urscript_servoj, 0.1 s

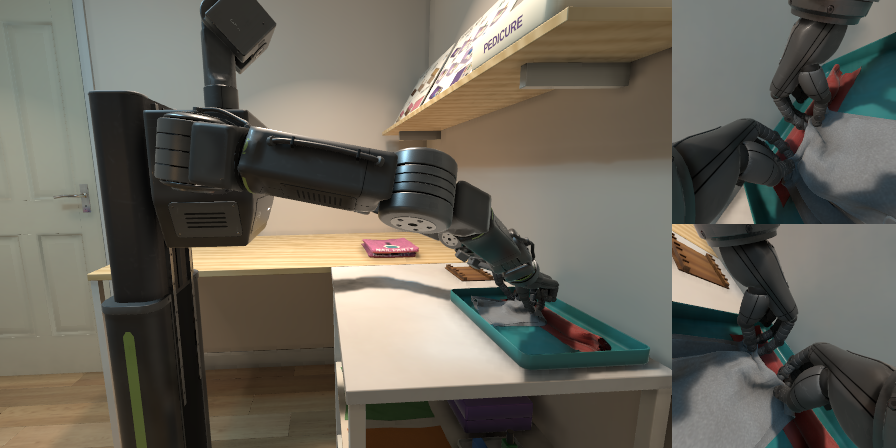R joints 81 14 -113 56 61 -19 44, 701 -28 28, 19 10 -98, 87 45 22, 0, tips 14 39 102, 20 51 105, 5 47 104, -9 36 47, -18 35 43. L joints 71 18 -90 59 50 -30 35, 699 44 28, 20 -9 -98, -88 41 -22, 0, tips 15 -41 102, 20 -52 105, 2 -42 102, -9 -36 47, -18 -35 43. Torso joints 681. Base. Camera 249 -677 328, 4 99 -15, 100 -4 -2
servoj([1.4218, 0.2357, -1.9809, 0.9703, 1.0694, -0.3326, 0.7766]) # right
rq_move(255) # right
set_thumb([0.014, 0.039, 0.102]) # right
set_index([0.020, 0.051, 0.105]) # right
set_middle([0.005, 0.047, 0.104]) # right
set_ring([-0.009, 0.036, 0.047]) # right
set_little([-0.018, 0.035, 0.043]) # right
servoj([1.2367, 0.3191, -1.5780, 1.0272, 0.8763, -0.5161, 0.6193]) # left
rq_move(255) # left
set_thumb([0.015, -0.041, 0.102]) # left
set_index([0.020, -0.052, 0.105]) # left
set_middle([0.002, -0.042, 0.102]) # left
set_ring([-0.009, -0.036, 0.047]) # left
set_little([-0.018, -0.035, 0.043]) # left
set_torso([0.681])
set_base([0.000, 0.000, 0.0000])

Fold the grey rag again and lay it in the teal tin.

servoj([1.4062, 0.2306, -1.9755, 0.9582, 1.0434, -0.3274, 0.7918]) # right
set_thumb([0.016, 0.058, 0.092]) # right
set_index([0.018, 0.041, 0.101]) # right
set_middle([0.004, 0.036, 0.099]) # right
set_little([-0.018, 0.035, 0.042]) # right
servoj([1.2234, 0.3176, -1.5755, 1.0219, 0.8541, -0.5062, 0.6303]) # left
set_thumb([0.016, -0.060, 0.091]) # left
set_index([0.018, -0.040, 0.100]) # left
set_middle([0.004, -0.035, 0.099]) # left
set_base([0.000, 0.000, -0.0003])
